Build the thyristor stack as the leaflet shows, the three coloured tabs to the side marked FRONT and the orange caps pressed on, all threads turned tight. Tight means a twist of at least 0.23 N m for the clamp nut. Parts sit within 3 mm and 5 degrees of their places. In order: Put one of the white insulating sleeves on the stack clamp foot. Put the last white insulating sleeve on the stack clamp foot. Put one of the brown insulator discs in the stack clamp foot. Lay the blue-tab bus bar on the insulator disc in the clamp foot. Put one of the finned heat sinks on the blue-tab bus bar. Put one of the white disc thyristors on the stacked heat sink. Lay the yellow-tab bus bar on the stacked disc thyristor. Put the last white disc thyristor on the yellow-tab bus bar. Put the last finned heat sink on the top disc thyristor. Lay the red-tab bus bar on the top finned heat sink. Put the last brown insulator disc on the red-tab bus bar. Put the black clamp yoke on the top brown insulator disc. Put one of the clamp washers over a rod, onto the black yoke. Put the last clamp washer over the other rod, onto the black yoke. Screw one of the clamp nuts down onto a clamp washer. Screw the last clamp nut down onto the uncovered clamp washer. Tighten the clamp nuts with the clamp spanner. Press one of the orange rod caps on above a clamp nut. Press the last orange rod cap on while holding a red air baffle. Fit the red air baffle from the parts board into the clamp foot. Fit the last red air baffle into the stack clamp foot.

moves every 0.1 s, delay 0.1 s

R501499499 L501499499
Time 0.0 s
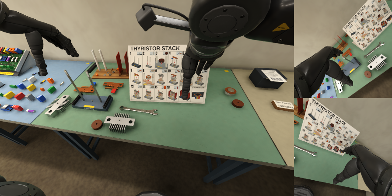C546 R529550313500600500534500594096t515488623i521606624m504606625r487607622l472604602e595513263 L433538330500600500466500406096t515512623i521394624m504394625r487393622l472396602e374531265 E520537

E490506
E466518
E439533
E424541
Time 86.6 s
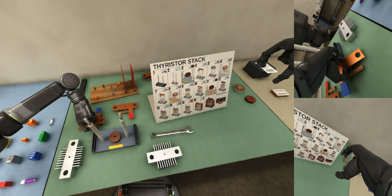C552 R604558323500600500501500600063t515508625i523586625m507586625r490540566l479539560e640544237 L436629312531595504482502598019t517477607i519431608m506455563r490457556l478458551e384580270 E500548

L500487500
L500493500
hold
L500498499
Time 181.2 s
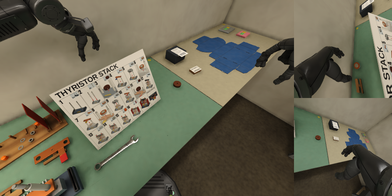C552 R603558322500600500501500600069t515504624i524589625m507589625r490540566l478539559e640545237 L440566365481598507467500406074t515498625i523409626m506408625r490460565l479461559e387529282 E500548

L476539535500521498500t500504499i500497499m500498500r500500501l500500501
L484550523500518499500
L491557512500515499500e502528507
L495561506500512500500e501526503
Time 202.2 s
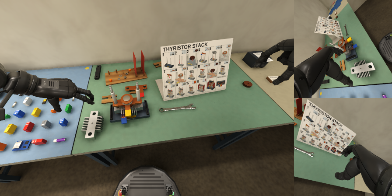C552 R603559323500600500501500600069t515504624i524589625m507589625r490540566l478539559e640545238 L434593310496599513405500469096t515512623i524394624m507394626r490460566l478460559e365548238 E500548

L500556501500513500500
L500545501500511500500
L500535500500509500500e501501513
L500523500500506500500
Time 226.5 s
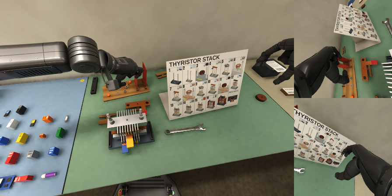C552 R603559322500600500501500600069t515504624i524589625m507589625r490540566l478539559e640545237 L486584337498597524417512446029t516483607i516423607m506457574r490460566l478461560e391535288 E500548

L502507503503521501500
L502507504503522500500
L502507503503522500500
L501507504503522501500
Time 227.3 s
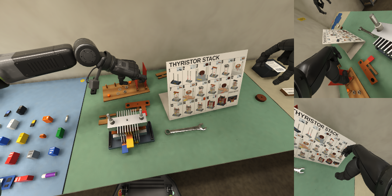C552 R603559323500600500501500600069t515504624i524589625m507589625r490540566l478539559e640545237 L488590340512595528401512500029t516484607i516423607m506457574r490460566l479461560e392543290 E500548

L501508503503522501500
L501508503503522501500
L501508504503522501500e514510511
L501509504503521501500
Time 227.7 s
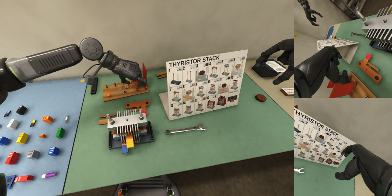C552 R603559323500600500501500600069t515504624i524589625m507589625r490540566l478539559e640545237 L489593342519595527405511528029t516484607i516423607m506457574r490460566l479461560e396549293 E500548

L502511504503521501500
L502512503503522500500
L501514503503522500500
L500516502503522501500
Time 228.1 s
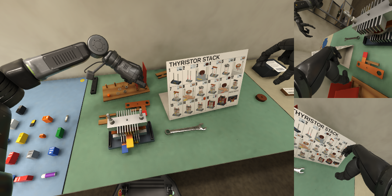C552 R603558322500600500501500600069t515504624i524589625m507589625r490540566l478539559e639545237 L491597343525594524416509554029t516484607i516423607m506457574r490460566l479461560e402553297 E500548

L501518502503521501500
L501519502503521501500e522507510
L500521502503521501500e523507510
L500523502503521501500e524507510
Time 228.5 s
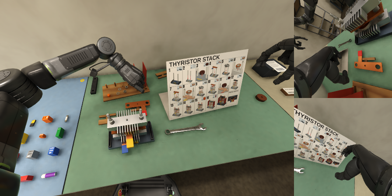C552 R603559322500600500500500600069t515504624i524589625m507589625r490540566l478539559e639544237 L492605344531593519437505578029t516484607i516423607m506457574r490460566l479461560e412558302 E500548

L500527501503521501500e525510509
L500529501503522500500
L499530501503521501500
L499530500503519501500
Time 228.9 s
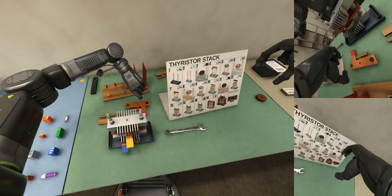C552 R603559322500600500501500600069t515504624i524589625m507589625r490540566l478539559e639545237 L492614345535593513458502591029t516484607i516423607m506457574r490460566l479461560e419561304 E500548

L499528500503517501500
L499522500502514500500
L499515500501509500500
L499507499501505500500
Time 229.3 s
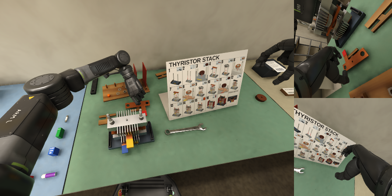C552 R603559322500600500501500600069t515504624i524589625m507589625r490540566l478539559e639545237 L492625345537593508480499598029t516484607i516423607m506457574r490460566l479461560e428566306 E500548

L499502499
hold
hold
hold
hold
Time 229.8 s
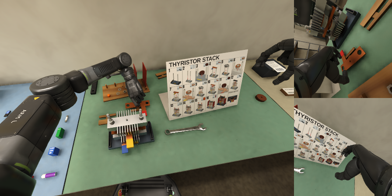C552 R603559322500600500501500600069t515504624i524589625m507589625r490540566l478539559e639545237 L492627345537593507485499599029t516484607i516423607m506457574r490460566l479461560e430567306 E500548

hold
L500506499
L500513498500499501500
L500518498
L500517498e505504500
L499513499e504503500
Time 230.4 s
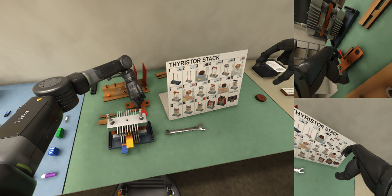C552 R603559322500600500501500600069t515504624i524589625m507589625r490540566l478539559e639545237 L492631345536593507484499599029t516484607i516423607m506457574r490460566l479461560e431569306 E500548

L499509499
L499504499
hold
hold
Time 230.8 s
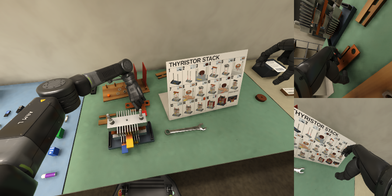C552 R603559322500600500501500600069t515504624i524589625m507589625r490540566l478539559e639545237 L492635344536593507484499599029t516484607i516423607m506457574r490460566l479461560e432570306 E500548

Lt500498499i500503500
Lt501495499i501505500
hold
Lt500499500i500501499m500500499
Lt500495499i500505498m500500497r500499498l500499498
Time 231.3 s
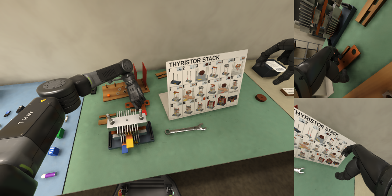C552 R603559322500600500501500600069t515504624i524589625m507589625r490540566l478539559e639545237 L492635344536593507484499599023t517479606i517427608m506457574r490460566l479461560e432570306 E500548

Lt500490498i501510496r500500497l501500497
Lt501486496i502514495m500500497l501500497
Lt502489497i502511497m500500497r500500497l501500497
Lt501502501i500498502m500500503r500500502l500500502
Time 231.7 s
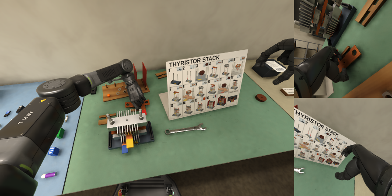C552 R603559322500600500500500600069t515504624i524589625m507589625r490540566l478539559e639545237 L492635345536593507484498599019t516476606i517429606m506456571r490460563l479461557e432570306 E500548

L499501499t501503501r500500502
L499502500
L499503500t500502500i499498501r500500502
L499502499i499500500l500500501
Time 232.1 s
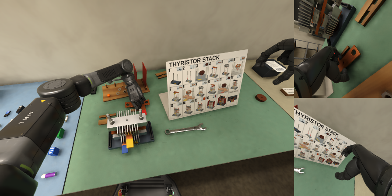C552 R603559322500600500501500600069t515504624i524589625m507589625r490540566l478539559e639545237 L492636345536593507484499599022t517479607i517427608m506457574r490460565l479461559e432570306 E500548

hold
L500501499t500497500
Lt500495500
hold
Lt500499500
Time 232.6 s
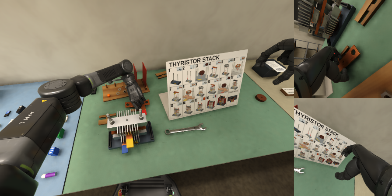C552 R603559323500600500501500600069t515504624i524589625m507589625r490540566l478539559e639545237 L492636345536593507484499599020t517477607i517427608m506456574r490460566l479461560e433571306 E500548

Lt500496498i501507498m500500499r500499499l500500499
Lt500490496i502513495m500500497r500500497l501500497
Lt501484494i503517493
Lm500500497r500500497
L499499499i503516494m500500497r500500497l501500497
L499493499m500500497r500500497
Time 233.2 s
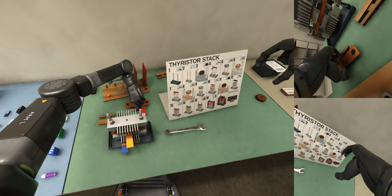C552 R603559323500600500501500600069t515504624i524589625m507589625r490540566l478539559e639545237 L492636345536593507484499599017t517475606i517429607m506456571r490460563l479461557e433571306 E500548

L499486499m501500497r500500497
L500477499t501487496i502515494m501500497r500500497l500500498
L499473499t501486495i502516492m500500497l500500498
L499474499i502517492m500500497r500499497
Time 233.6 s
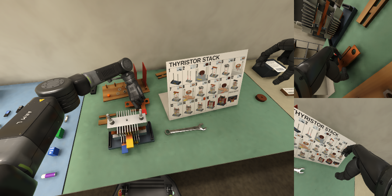C552 R603559322500600500500500600069t515504624i524589625m507589625r490540566l478539559e639544237 L492633344536593507484499599017t517474606i517429608m507456568r490460560l479461554e431569306 E500548

L499481499i503517492m500500497l500499498
L499489499
hold
Lm500499499r499498499l500499499
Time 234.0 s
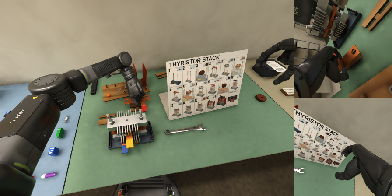C552 R603559322500600500500500600069t515504624i524589625m507589625r490540566l478539559e639545237 L492625345536593508484498599017t517474606i517429608m507456564r490460557l479460552e429566306 E500548

hold
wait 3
L499489499
L499477499e498488503
L500462500e496479503
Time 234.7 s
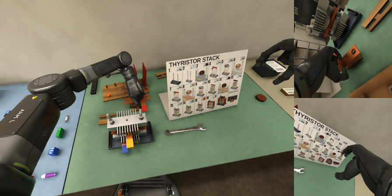C552 R603559322500600500500500600069t515504624i524589625m507589625r490540566l478539559e639544237 L492623344536593507484498599017t517474606i517429608m507455563r490458556l478459551e428564306 E500548

L500452499499500500500e496474503
L500445499
L499443497498501501500
L498443493
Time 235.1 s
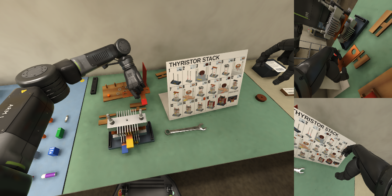C552 R603559322500600500500500600069t515504624i524589625m507589625r490540566l478539559e639545237 L492608345536593507484499599017t517474606i517429608m507455563r490458556l478459551e427557307 E500548

L497444486e491474499
L496448476498500500500e483475496
L496455465498500501500e479479494
L495466456497500501500e474487491
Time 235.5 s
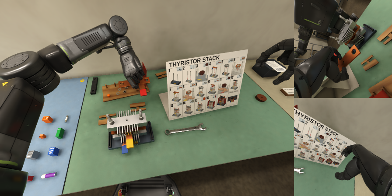C552 R603559322500600500501500600069t515504624i524589625m507589625r490540566l478539559e639545237 L491586338535594505485501599017t517474606i517429608m507455563r490458556l478459551e421546306 E500548

L494475449e469492488
L493484445497501501500e468496486
L493489443e472498487
L493491445497501501500e475499487
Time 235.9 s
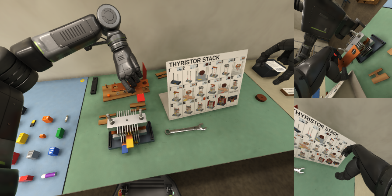C552 R603559322500600500501500600069t515504624i524589625m507589625r490540566l478539559e639545237 L490578322534594503485502599017t517474606i517429608m507455563r490458556l478459551e412543303 E500548

L493494448t501486496i503517491r500499499l500499500e477499487
L494499457e483502490
L496504468498500500500e487502492
L498509481e493505496
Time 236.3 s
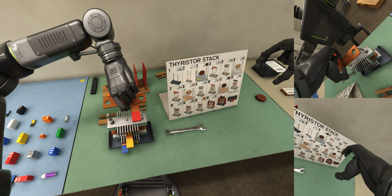C552 R603559323500600500500500600069t515504624i524589625m507589625r490540566l478539559e639545237 L488576303532595501486504599017t517474606i517429608m507455563r490457556l478458551e403543298 E500548

L499509491
L499507497
hold
hold
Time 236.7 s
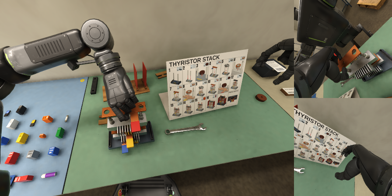C552 R603559322500600500501500600069t515504624i524589625m507589625r490540566l478539559e639545237 L487579298532595500486505599017t518474606i517429608m507455563r490457556l478458551e401544297 E500548

hold
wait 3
L498507500499500501500
L497515500499500502500
L498523500500500501500
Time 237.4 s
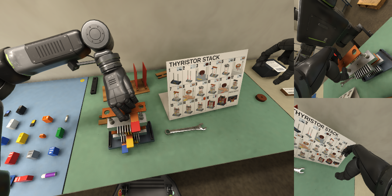C552 R603559322500600500501500600069t515504624i524589625m507589625r490540566l478539559e639545237 L487580298532595499486506599017t517474606i517429608m507455563r490457556l478458551e401545297 E500548

L498525500501500499500
L498522499500500498500
L498517499500500498500e496508497
L499512499
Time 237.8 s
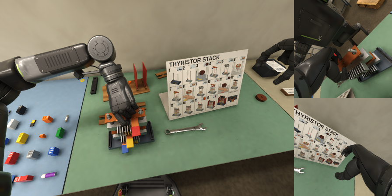C552 R603559322500600500501500600069t515504624i524589625m507589625r490540566l478539559e639544237 L487590298532595499486506599017t518474606i517429608m507455563r490457556l478458551e400551296 E500548

L499509499
L499508499
L499507499
L499504500
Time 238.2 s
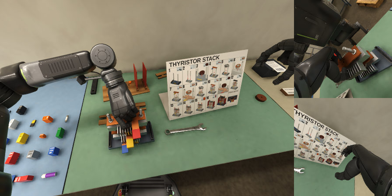C552 R603559323500600500500500600069t515504624i524589625m507589625r490540566l478539559e639545237 L487594298533594499486506599017t518474606i517429608m507455563r490457556l478458551e400553296 E500548

hold
hold
hold
hold
hold
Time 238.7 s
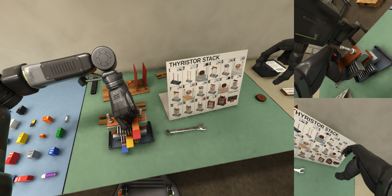C552 R603559323500600500500500600069t515504624i524589625m507589625r490540566l478539559e640545237 L487595298533594499486506599017t517474606i517429608m507455563r490457556l478458551e400553296 E500548

hold
L499501499
L499504499500501500500
hold
Li503518490
hold
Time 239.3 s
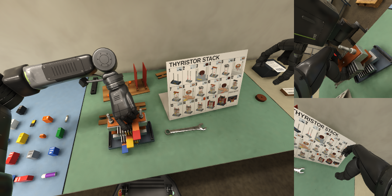C552 R603559323500600500501500600069t515504624i524589625m507589625r490540566l478539559e640545237 L487597298533594499487506599017t517474606i517429608m507455563r490457556l478458551e400554296 E500548

hold
hold
hold
hold
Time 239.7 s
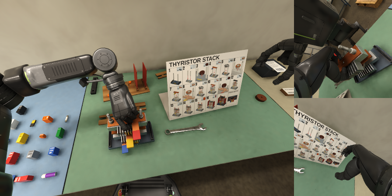C552 R603559323500600500501500600069t515504624i524589625m507589625r490540566l478539559e639545237 L487597298533594499487506599017t517474606i517429608m507455563r490457556l478458551e400554296 E500548

hold
hold
hold
L499500499t500489497i503514493
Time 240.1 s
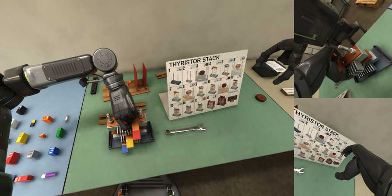C552 R603559323500600500500500600069t515504624i524589625m507589625r490540566l478539559e639545237 L487597298533594499487506599017t517474606i517429608m507455563r490457556l478458551e400554296 E500548

Lt500496499i501506498
Lt500501500i500499500
Lt500501500
Lt500502500i500498500
